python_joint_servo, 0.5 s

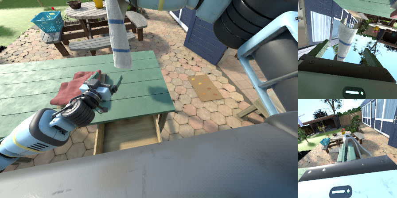R joints 131 4 -85 71 20 -66 -103, 714 34 1348, 100 6 0, 6 -100 1, 6. L joints 68 46 -65 128 -16 -53 74, 548 112 1019, 92 -37 -10, 37 93 -1, 108. Torso joints 438. Base. Head -10 55. Camera 168 -13 1338, 57 -10 -82, -17 -98 0
right.servo_j([2.288, 0.074, -1.484, 1.235, 0.358, -1.148, -1.801])
right.gripper.move(0.006)
left.servo_j([1.178, 0.801, -1.137, 2.232, -0.271, -0.920, 1.289])
left.gripper.move(0.108)
torso.move(0.438)
base.move(0.000, 0.000, 0.000)
head.move(-0.175, 0.959)

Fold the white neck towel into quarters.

right.servo_j([2.288, 0.075, -1.485, 1.236, 0.354, -1.148, -1.799])
right.gripper.move(0.007)
left.servo_j([1.176, 0.802, -1.137, 2.233, -0.277, -0.917, 1.290])
head.move(-0.173, 0.959)
